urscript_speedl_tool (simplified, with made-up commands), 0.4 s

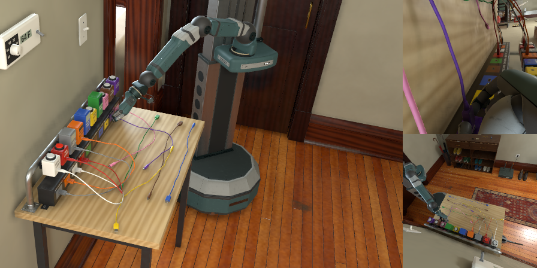R -267 1188 1861, -67 74 6, -11 -2 -99, 5, tips 19 32 107, 18 59 107, 6 45 63. Base. Camera 1216, 6 55 83, 99 -11 0

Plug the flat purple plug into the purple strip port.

speedl(in_tool([0.000, 0.000, 0.000, 0.00, 0.00, 0.00]), a=5)
rq_move(255)
set_thumb([0.004, 0.035, -0.024])
set_index([0.008, -0.031, -0.025])
set_middle([0.000, 0.000, 0.000])
set_base([0.000, 0.000, 0.000])
